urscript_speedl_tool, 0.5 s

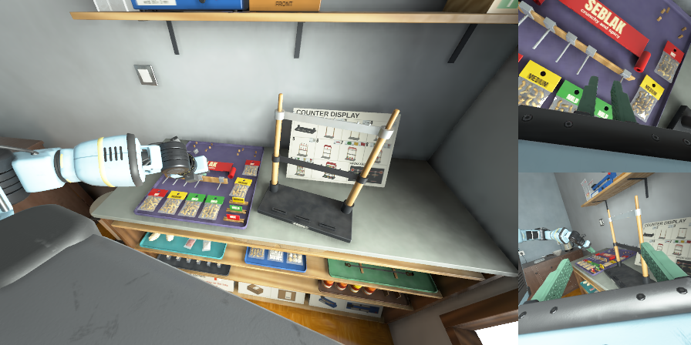R 458 291 94, -70 -18 69, 70 1 71, 101. L -220 462 507, 1 80 60, 98 -13 17, 21. Base. Head 21 42. Camera 584, 0 67 74, 100 0 0

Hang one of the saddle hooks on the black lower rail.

speedl(in_tool([0.000, 0.000, 0.000, 0.00, 0.00, 0.00]), a=5) # right
rq_move(21) # right
speedl(in_tool([-0.017, -0.096, 0.091, -0.18, 0.23, 0.54]), a=5) # left
rq_move(207) # left
set_base([0.000, 0.000, 0.000])
set_head([0.00, 0.00])
